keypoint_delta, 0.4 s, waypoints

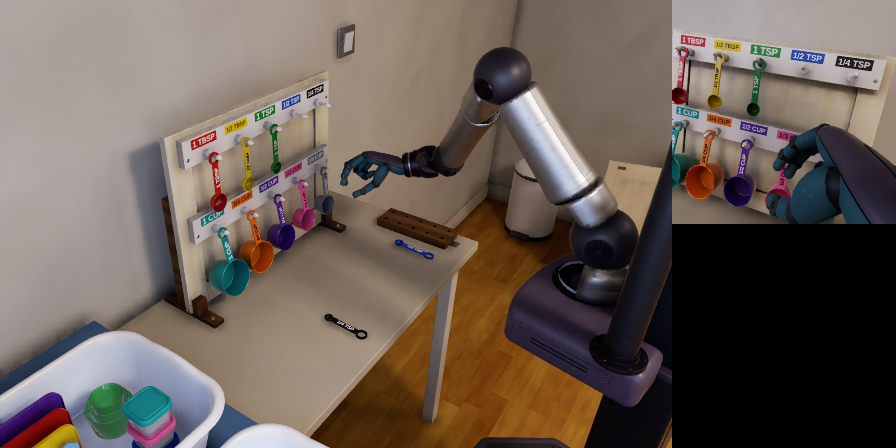R 45 662 1245, -68 71 -18, -68 -52 52, 24, tips 15 27 125, 24 66 125, 6 66 125, -10 40 66, -22 39 60. Base. Camera 904, 1 52 85, 100 -1 0

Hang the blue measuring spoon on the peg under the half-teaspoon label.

R530532550584534489555543451t500500500i500500500m500500500r500500499l500500499 B500500500
